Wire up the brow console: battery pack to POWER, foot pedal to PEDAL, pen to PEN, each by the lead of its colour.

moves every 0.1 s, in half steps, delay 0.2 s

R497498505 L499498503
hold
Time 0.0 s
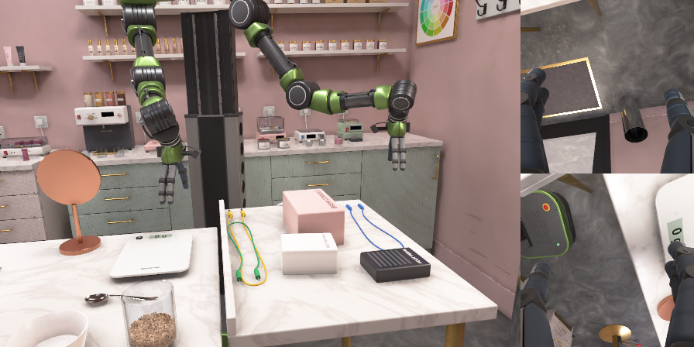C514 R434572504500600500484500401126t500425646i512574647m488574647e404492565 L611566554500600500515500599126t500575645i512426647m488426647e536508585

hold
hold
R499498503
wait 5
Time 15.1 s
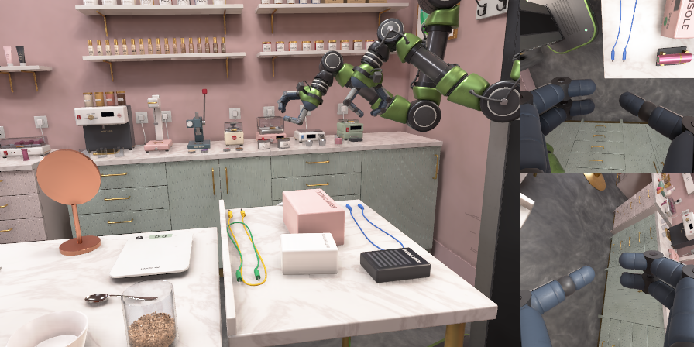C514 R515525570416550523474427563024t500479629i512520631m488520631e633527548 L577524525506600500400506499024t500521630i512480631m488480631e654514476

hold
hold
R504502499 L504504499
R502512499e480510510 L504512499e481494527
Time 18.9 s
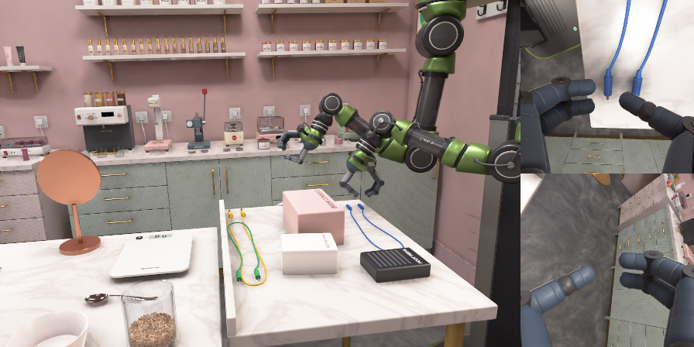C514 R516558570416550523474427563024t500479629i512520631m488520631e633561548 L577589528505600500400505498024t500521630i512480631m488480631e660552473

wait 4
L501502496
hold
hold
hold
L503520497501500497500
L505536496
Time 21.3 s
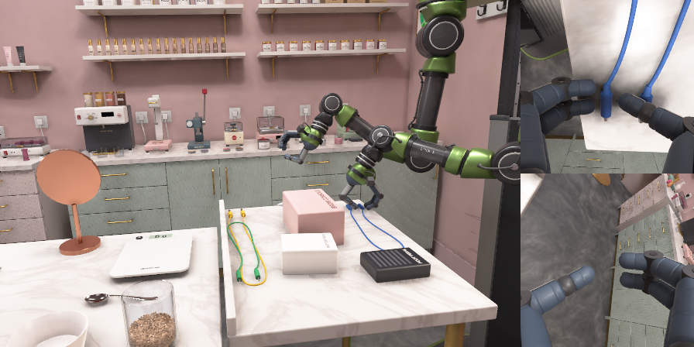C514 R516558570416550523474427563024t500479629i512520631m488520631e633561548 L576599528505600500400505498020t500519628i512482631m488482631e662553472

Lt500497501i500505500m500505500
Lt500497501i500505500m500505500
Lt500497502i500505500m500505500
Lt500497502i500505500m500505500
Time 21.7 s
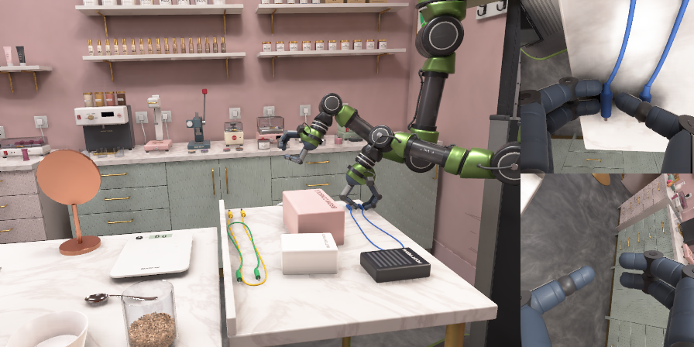C514 R516558570416550523474427563024t500479629i512520631m488520631e633561548 L576599528505600501400505498010t500515628i512488631m488488631e661553472

Lt500501501i500501499m500501499
Lt500496498i500504497m500504497
Lt500492496i500507496m500508496
Lt500490495i500509495m500509495
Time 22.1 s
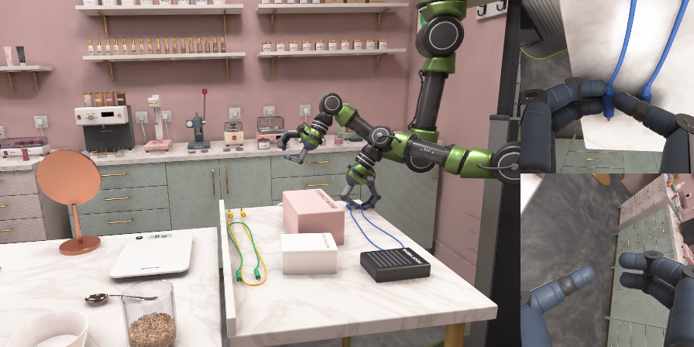C514 R516558570416550523474427563024t500479629i512520631m488520631e633561548 L576599528505600501400505498007t500514628i512491631m488490631e661553472

L505510496
hold
hold
hold
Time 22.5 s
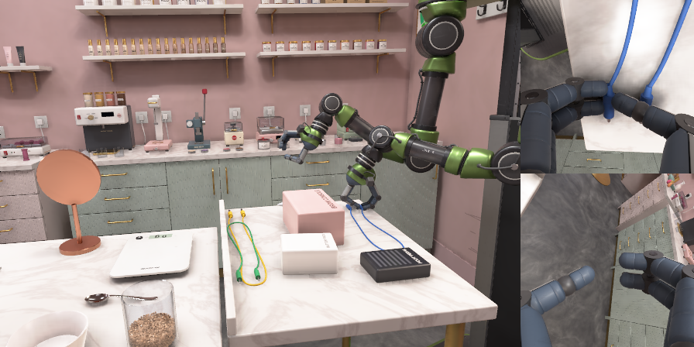C514 R516558570416550523474427563024t500479629i512520631m488520631e633561548 L576599528505600501400505498004t500513627i512492630m488491630e661553472

L505506496
R500502494 L505502496
R500502485497500499500 L505494496500498500500
R500504475493502498500 L505488494
R500504466491502497500 L503480495
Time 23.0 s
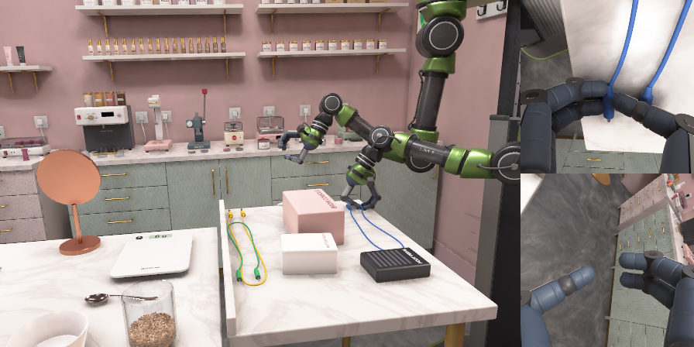C514 R516559570417550523474427563024t500479629i512520631m488520631e633561548 L577599528506600500400506498004t500513627i512492630m488491630e661553472

R499504458490502495500 L501476491502496499500
R495508432482502489500 L495468478506484498500
R491512400474504483500 L487460460510468499500
R487516366465506476500 L481452439514452498500
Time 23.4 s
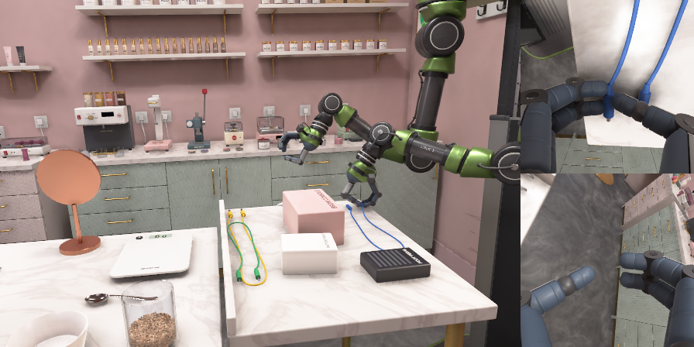C514 R515559562419555520472433569024t500479629i512520631m488520631e631561548 L576594526506600502400506493004t500513627i512492630m488491630e661553471

R484520345459508471500 L476450426516442499500
R485520335457508463500 L473452416518434498500
R484520333457510457500 L472456412518432498500
R486520330460510452500 L471462410518430496500
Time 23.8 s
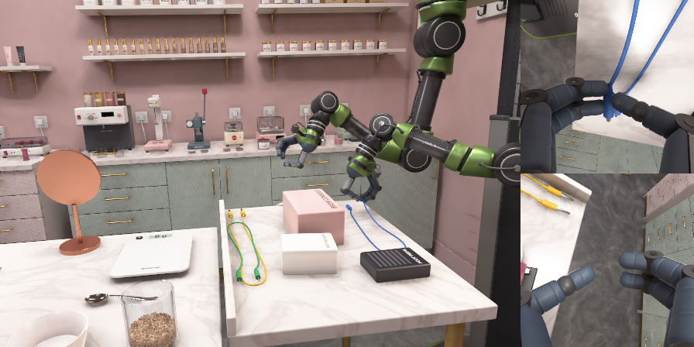C514 R513563538430571510467455583024t500479629i512520631m488520631e624559546 L572587515504599513408509463004t500513627i512492630m488491630e660553468

R486520330460512448500 L473470408517430495500
R486520330463512443500 L473480408515430493500
R486518332464512440500 L473488408514428491500
R488516332467514437500 L473498410512428490500
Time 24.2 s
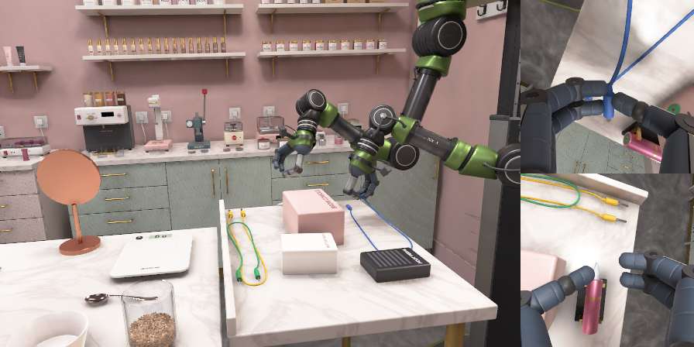C514 R510566512453588497464484592024t500479629i512520631m488520631e609555540 L568582502500597523428516432004t500513627i512492630m488491630e658553464

R490516331469514436500 L473510410511428488500
R492514330473516435500 L474524412510430486500
R493514334476516436500 L475538414510430484500
R495512346480516437500 L478548419508432481500
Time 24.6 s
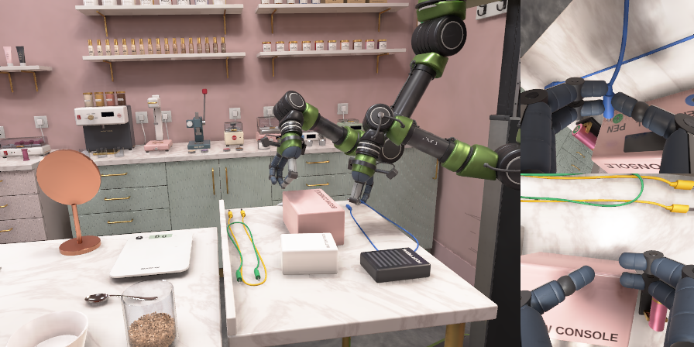C514 R509569488481597486469508595024t500479629i512520631m488520631e594546531 L563583490496596528457524413004t500513627i512492630m488491630e654552460

R497512367486516442500 L480556424506436479500
R499510398491512452500 L484552436505446482500
R499506431497510465500 L488544449501458485500
R500504460500506479500 L494530468501474489500
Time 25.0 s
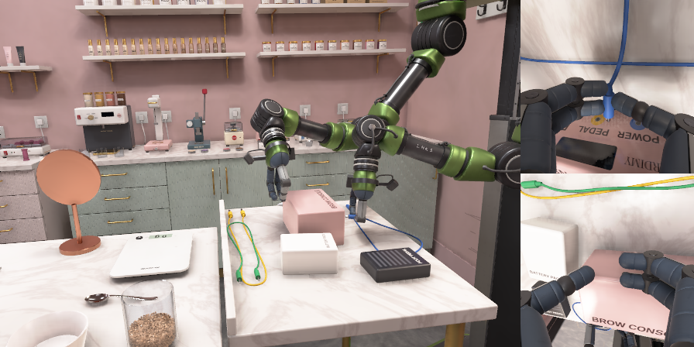C514 R509571466512597478482524595024t500479629i512520631m488520631e581534522 L559590478496595531492531405004t500513627i512492630m488491630e649550457

hold
hold
hold
hold
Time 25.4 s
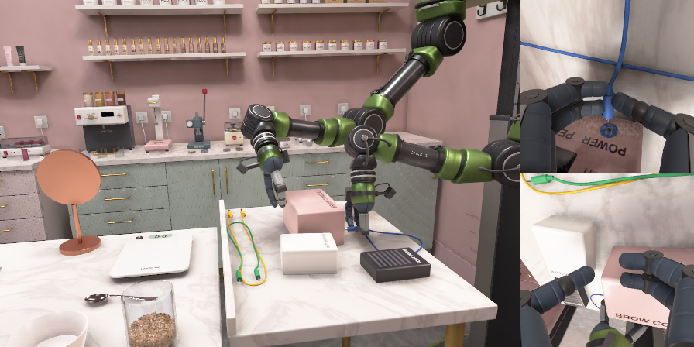C514 R509571461521595478487525596024t500479629i512520631m488520631e577529519 L558594474497595531504531405004t500513627i512492630m488491630e646549455

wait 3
R504502499
hold
R504502499
hold
hold
R509522501 L494500495500502500500
R513546502 L487498494499504498500
R518570503498500501500 L487498494
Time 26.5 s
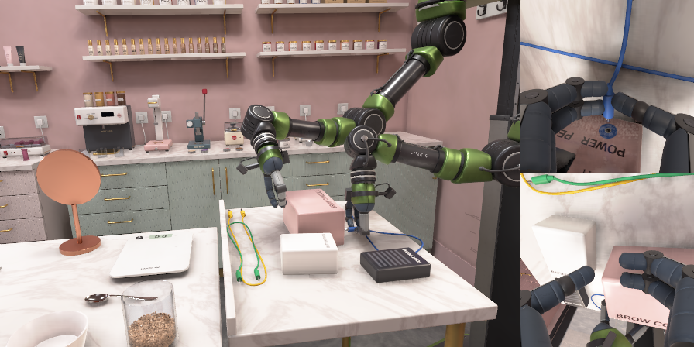C514 R509571461520595477487525596024t500479629i512520631m488520631e577529519 L558594474497595531504531405004t500513627i512492630m488491630e646549455

R518582503498502501500 L492498496
R518582505
R518574503
R515562501500500500500
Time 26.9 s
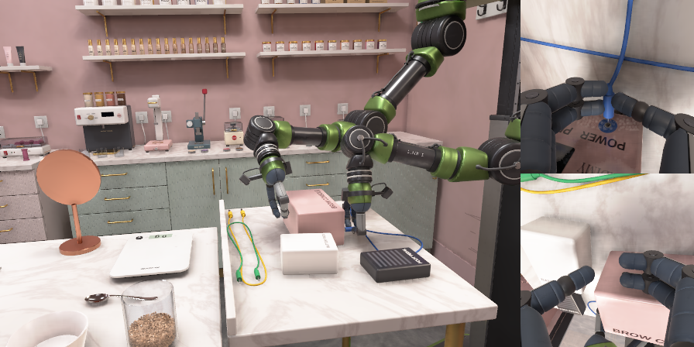C514 R511584461521595477488526596024t500479629i512520631m488520631e580533520 L556594473498595531503531405004t500513627i512492630m488491630e644547456

R513552500
R511536501
R509520501
hold
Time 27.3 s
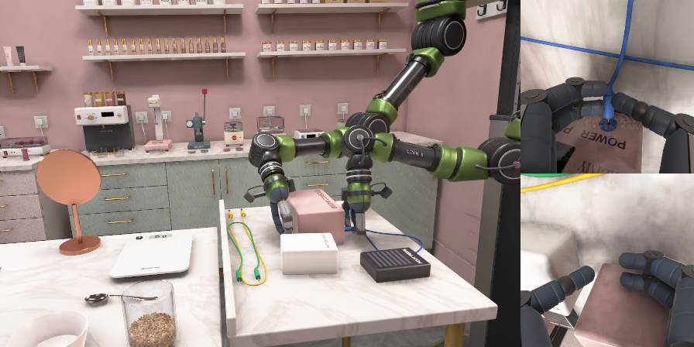C514 R513592461521595476488526596024t500479629i512520631m488520631e581533520 L556594473498595531503531405004t500513627i512492630m488491630e644547456

R506502500
hold
hold
hold
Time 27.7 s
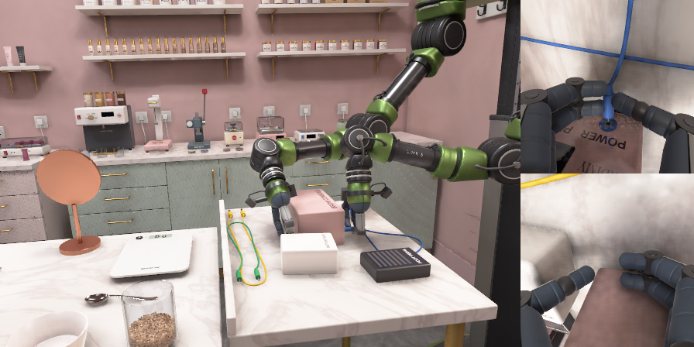C514 R513593462521595476488526596024t500479629i512520631m488520631e581534521 L556594473498595531503531405004t500513627i512492630m488491630e644547456

L499502498
L497502499
L496502499
L495502497
L495500497
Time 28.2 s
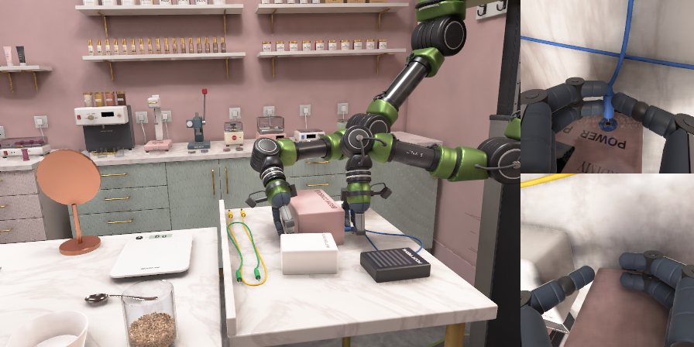C514 R513593462521595476488526596024t500479629i512520631m488520631e581534521 L556594473498595531503531405004t500513627i512492630m488491630e643547456

L497500497
hold
L499500498
hold
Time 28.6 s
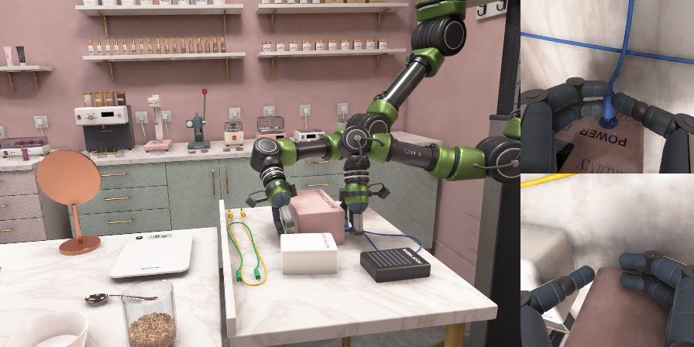C514 R513593462521595476488526596024t500479629i512520631m488520631e581534521 L555594473498595531503531405004t500513627i512492630m488491630e642547456

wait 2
R506502500 L497500497t500488492i500510494m500511493
R511504501 L491500497t500487492i500511494m500512493
R513506500 L486500496
R515506501 L484498495t500487492
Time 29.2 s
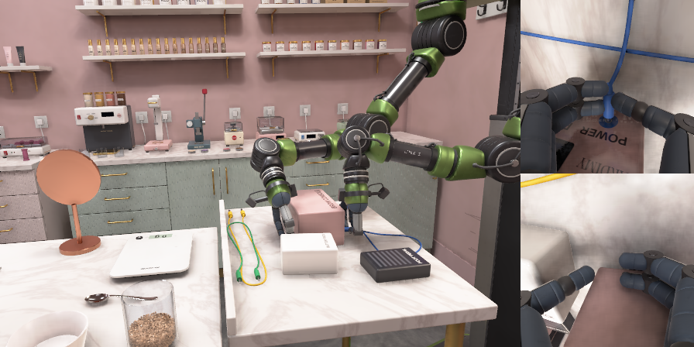C514 R514593462520595476488526596024t500479629i512520631m488520630e581534521 L554594473498595531503531405003t500512627i512493630m488491630e642546456

R519508500 L482498495
R521508502 L480498496
L482496495
hold
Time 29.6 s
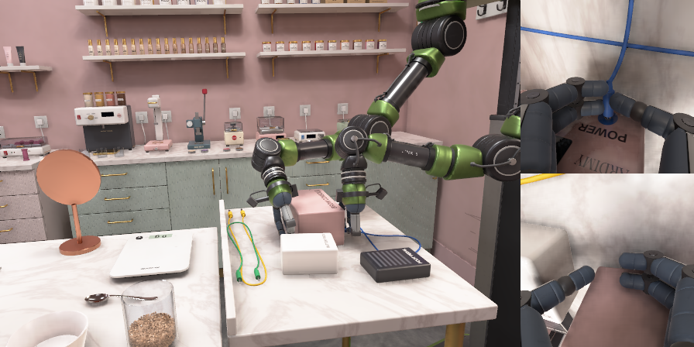C514 R514593462520595476487526595024t500479629i512520631m488519630e582535521 L553594473499595531503531405002t500510626i512492631m488491631e640545456

Rm500501501
R519508500
R510504499 L491496497
R501500497m500502501 L495496497
R499500498 L497498497
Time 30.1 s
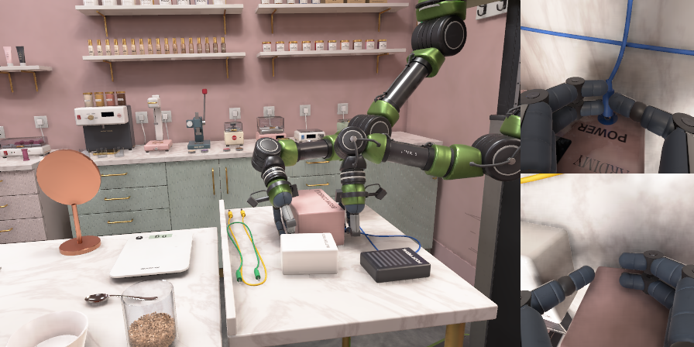C514 R514593462520595476486527595024t500479629i512520631m488519630e582535521 L553594473499595531503531405002t500510626i512492631m488491631e640545456

hold
hold
hold
hold
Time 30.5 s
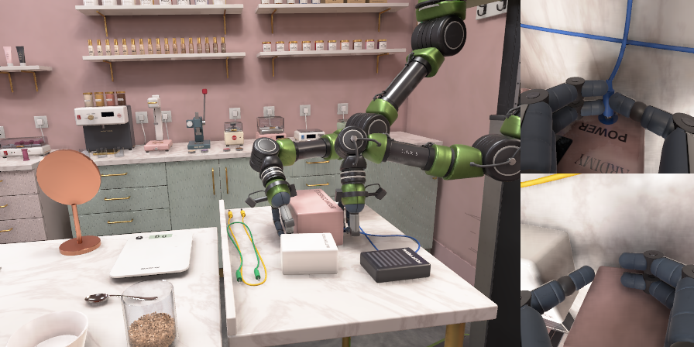C514 R513593462521595477487526596025t500479629i512520631m488521631e581534521 L552594473498595531503531405002t500510626i512492631m488491631e640545456

L502500499t500491495i500509494m500510495
Lt500497498i500503498m500504498
Rm500499500 Lt500501500i500499500m500499500
Lt500502500i500498500m500498500
Lt500503500i500496500m500497499
Lt500504500i500495500m500496499
Rm500499500 Lt500507502i500491500m500493499
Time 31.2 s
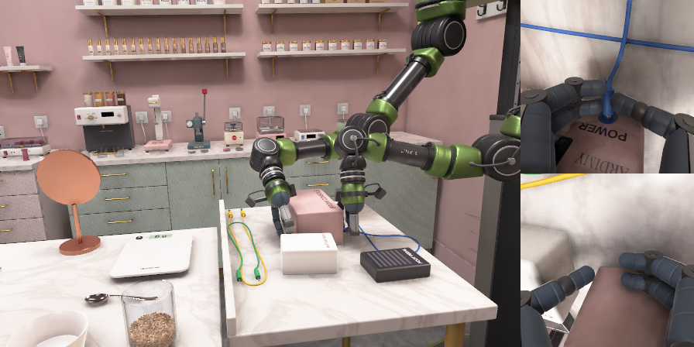C514 R513593462521595476487526596025t500479629i512520631m488521631e581534521 L552594473498595531503531405006t500512626i512490631m488489631e640545456

Lt500505502m500495500
Lt500502502i500496499
L506502498501496508500
L507506496499494517500t500500501i500501500
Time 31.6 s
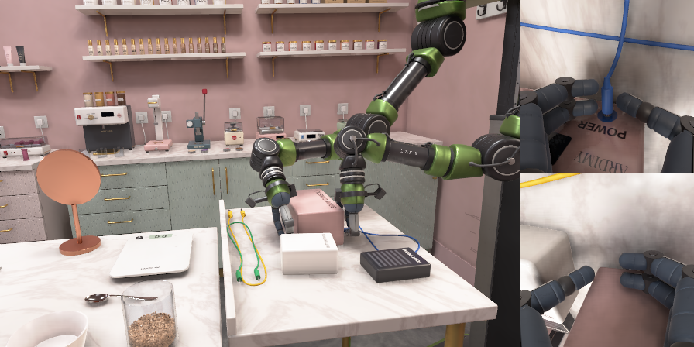C514 R513593462521595477487526596024t500479629i512520631m488520631e581534521 L552594473498595531503531405019t500518628i512482631m488483630e640545456

L507508496498492526500
L507510496498492528500
L508506498498492521500
L506504498
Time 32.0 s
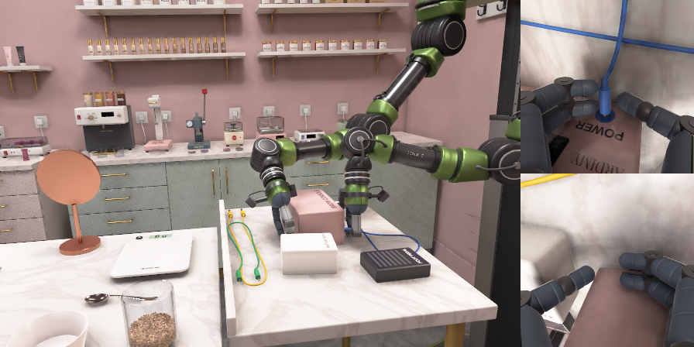C514 R514593462521595477487526596024t500479629i512520631m488520631e581534521 L552595473485594529503530405018t500518629i512483631m488483631e646549455

hold
L501502497501500502500
hold
hold
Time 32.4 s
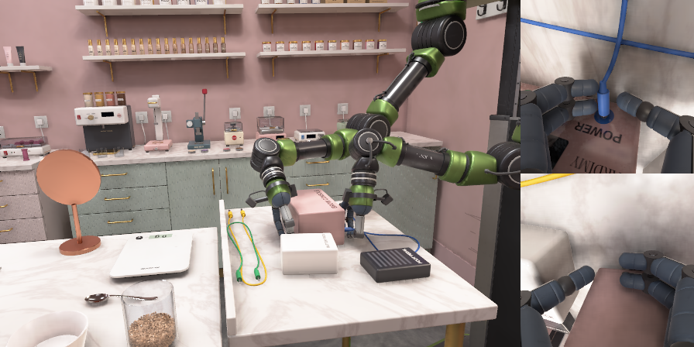C514 R513593462521595476488526596024t500479629i512520631m488520631e581534521 L552595473481594529503530405018t500518629i512483631m488483631e649550455

L509502501501496502500
L512502505501490502500
hold
hold
hold
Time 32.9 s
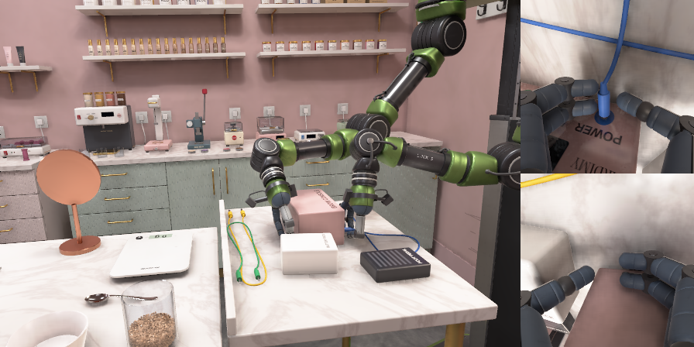C514 R513593462521595476488526596024t500479629i512520631m488520631e581534521 L553595473480594529506530405018t500518629i512483631m488483631e650551455

hold
Lt500496500i500504500m500504500
Li500505500m500505500
Lt500496500i500505500m500505500
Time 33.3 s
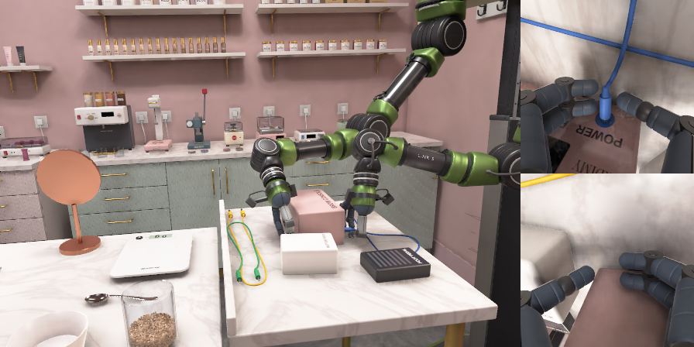C514 R513593462521595476488526596024t500479629i512520631m488520631e581534521 L553595473479594528507530405017t500517629i512484631m488483631e650551455

Lt500496500i500505500m500505500
Lt500496501i500505500m500499500
Lt500500501i500505500m500499500
Lt500497498i500503498m500504498
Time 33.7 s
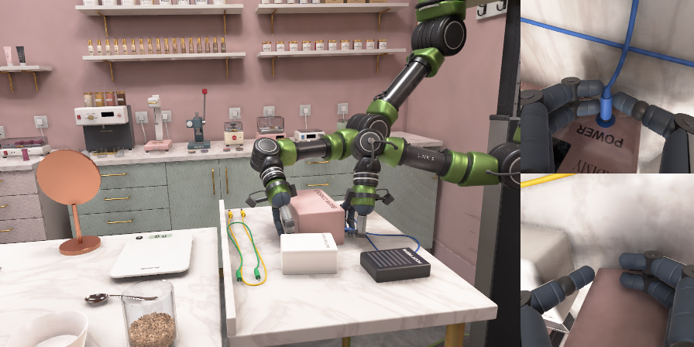C514 R513593462521595476488526596024t500479629i512520631m488520631e581534521 L553595473479594528507530405008t500513630i512489632m488487631e650551455

Lt500490493i500508495m500510496
Lt500485489i500512492m500514493
Rm500501500 Lt500484489m500513493
Lt500485490
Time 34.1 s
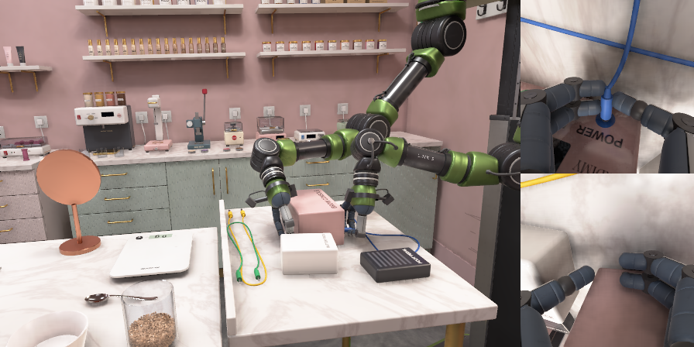C514 R513593462521595476488526596024t500479629i512520631m488520631e581534521 L553595473479594528507530405005t500512628i512491630m488489630e650551455

hold
hold
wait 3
L503498497500502494500
L503498497500504487500
